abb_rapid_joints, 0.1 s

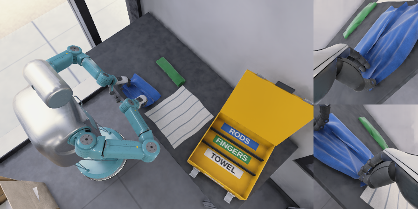R joints 74 44 -88 127 30 -79 77, 452 -125 49, 0 -1 -100, 99 17 0, 0, tips 16 47 122, 25 53 125, 4 51 123. L joints 65 31 -84 119 22 -88 81, 451 71 15, 0 0 -100, -100 8 0, 30, tips 15 -24 124, 21 -69 125, 4 -70 125. Torso joints 264. Base. Camera 230 -642 1339, 21 33 -92, 77 -63 -4
T_ROB_R: MoveAbsJ [73.9,44.1,-87.5,127.4,30.4,-79.4,77.0], vmax, fine, tool0;
T_ROB_R: g_MoveTo 0.0;
T_ROB_R: Set_thumb [16.3,46.6,122.0];
T_ROB_R: Set_index [25.0,53.4,125.5];
T_ROB_R: Set_middle [4.5,50.6,123.4];
T_ROB_L: MoveAbsJ [64.7,30.9,-84.2,119.5,21.7,-87.5,81.0], vmax, fine, tool0;
T_ROB_L: g_MoveTo 30.4;
T_ROB_L: Set_thumb [14.8,-23.9,124.3];
T_ROB_L: Set_index [20.8,-68.8,125.5];
T_ROB_L: Set_middle [4.2,-69.7,125.4];
Set_torso [264.0];
Set_base [0.0,0.0,0.0];

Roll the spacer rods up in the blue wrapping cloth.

T_ROB_R: MoveAbsJ [73.9,44.1,-87.5,127.3,30.5,-79.3,76.9], vmax, fine, tool0;
T_ROB_R: Set_thumb [18.6,67.3,111.6];
T_ROB_R: Set_index [19.3,35.5,117.1];
T_ROB_R: Set_middle [5.0,43.7,120.2];
T_ROB_L: MoveAbsJ [64.3,30.8,-84.4,118.8,21.2,-86.9,81.0], vmax, fine, tool0;
T_ROB_L: Set_thumb [14.8,-24.8,124.3];
Set_base [0.1,0.1,0.0];
